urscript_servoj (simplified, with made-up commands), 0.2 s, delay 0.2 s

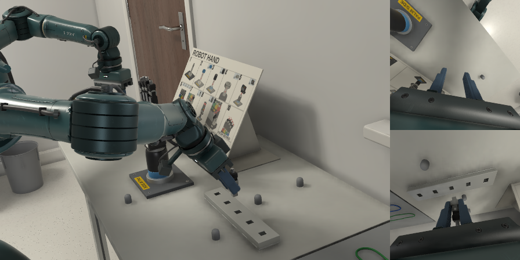R joints 101 73 -119 117 -125 57 -114, 479 -352 85, 49 -8 -87, 16 99 0, 18. L joints 105 37 -108 101 -79 79 -98, 461 151 153, 0 0 -100, -35 94 0, 40. Torso joints 314. Base. Camera -57 -1090 567, 50 79 -36, 82 -56 -10
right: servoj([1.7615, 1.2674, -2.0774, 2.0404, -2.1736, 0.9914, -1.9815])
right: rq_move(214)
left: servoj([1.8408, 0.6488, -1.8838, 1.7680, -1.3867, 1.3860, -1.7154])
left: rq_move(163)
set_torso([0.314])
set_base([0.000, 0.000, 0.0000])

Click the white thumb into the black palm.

right: servoj([1.8250, 1.1625, -1.9837, 2.2092, -2.1180, 1.2100, -1.8021])
right: rq_move(233)
